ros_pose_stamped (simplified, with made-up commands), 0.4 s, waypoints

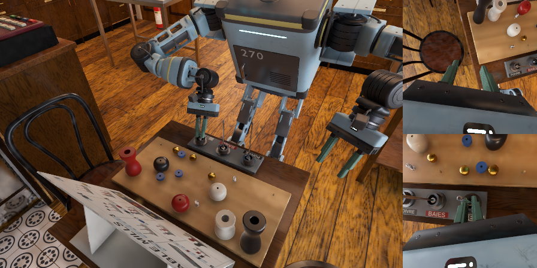R 443 -99 813, 55 15 -82, 26 -97 0, 10. L 501 338 947, 43 -20 -88, -43 -90 -1, 50. Base. Camera 1007 301 1430, -61 -43 -66, -54 84 -5
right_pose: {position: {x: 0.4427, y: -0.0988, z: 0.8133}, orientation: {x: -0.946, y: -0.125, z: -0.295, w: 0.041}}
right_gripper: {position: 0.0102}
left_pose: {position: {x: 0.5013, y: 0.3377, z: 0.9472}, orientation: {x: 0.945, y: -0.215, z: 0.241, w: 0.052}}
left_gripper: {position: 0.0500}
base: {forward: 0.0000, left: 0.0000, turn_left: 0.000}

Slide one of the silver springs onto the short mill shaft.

right_pose: {position: {x: 0.4417, y: -0.0989, z: 0.8123}, orientation: {x: -0.946, y: -0.125, z: -0.295, w: 0.041}}
right_gripper: {position: 0.0288}
left_pose: {position: {x: 0.5014, y: 0.3377, z: 0.9470}, orientation: {x: 0.945, y: -0.215, z: 0.241, w: 0.052}}
base: {forward: 0.0002, left: 0.0001, turn_left: 0.000}
